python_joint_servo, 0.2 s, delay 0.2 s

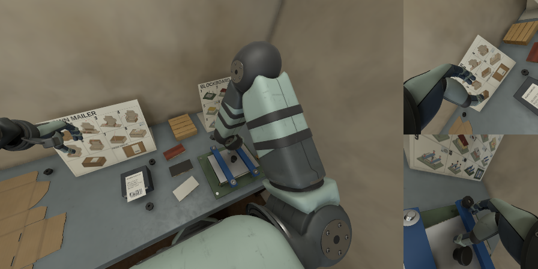R joints 129 3 5 131 39 18 69, 397 -320 107, 1 1 -100, 47 -88 0, 63, tips 12 1 104, 19 75 105, 5 79 105, -8 33 56. L joints 160 47 37 118 51 -10 -34, 482 244 350, 1 0 -100, -99 17 -1, 36, tips 12 -15 104, 20 -63 105, 6 -63 105, -8 -34 55. Torso joints 820. Base. Head -23 53. Camera 121 -28 696, 56 -24 -80, -39 -92 0
right.servo_j([2.249, 0.045, 0.088, 2.284, 0.688, 0.308, 1.209])
right.gripper.move(0.063)
right.move_thumb(0.012, 0.001, 0.104)
right.move_index(0.019, 0.075, 0.105)
right.move_middle(0.005, 0.079, 0.105)
right.move_ring(-0.008, 0.033, 0.056)
left.servo_j([2.801, 0.821, 0.643, 2.064, 0.887, -0.175, -0.593])
left.gripper.move(0.036)
left.move_thumb(0.012, -0.015, 0.104)
left.move_index(0.020, -0.063, 0.105)
left.move_middle(0.006, -0.063, 0.105)
left.move_ring(-0.008, -0.034, 0.055)
torso.move(0.820)
base.move(0.000, 0.000, 0.000)
head.move(-0.398, 0.919)

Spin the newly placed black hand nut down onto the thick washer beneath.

right.servo_j([2.251, -0.003, 0.142, 2.175, 0.699, 0.179, 1.196])
right.gripper.move(0.064)
right.move_index(0.020, 0.078, 0.105)
right.move_middle(0.005, 0.078, 0.105)
left.servo_j([2.794, 0.817, 0.643, 2.057, 0.884, -0.175, -0.594])
left.gripper.move(0.035)
left.move_middle(0.006, -0.064, 0.105)
